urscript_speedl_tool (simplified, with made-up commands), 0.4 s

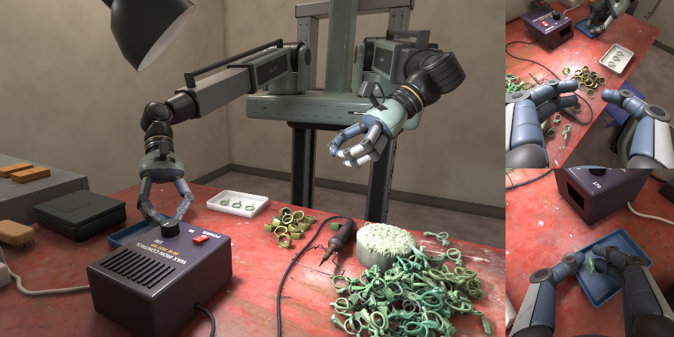R -166 267 525, 22 67 -71, -91 -13 -41, 11, tips 0 -15 145, 12 12 146, -12 14 147. L 156 163 565, -78 61 -11, -13 0 99, 30, tips 0 24 130, 12 -23 131, -12 -23 130. Camera 1048, 0 31 95, 100 2 0

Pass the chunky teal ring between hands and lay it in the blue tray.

right: speedl(in_tool([0.004, 0.001, -0.003, 0.00, 0.00, 0.00]), a=5)
right: rq_move(220)
right: set_thumb([0.000, -0.010, -0.002])
right: set_index([0.000, 0.009, -0.001])
right: set_middle([0.000, 0.005, -0.001])
left: speedl(in_tool([0.000, 0.000, 0.000, 0.00, 0.00, 0.00]), a=5)
left: rq_move(195)
left: set_thumb([0.000, 0.000, 0.000])
left: set_index([0.000, 0.000, 0.000])
left: set_middle([0.000, 0.000, 0.000])
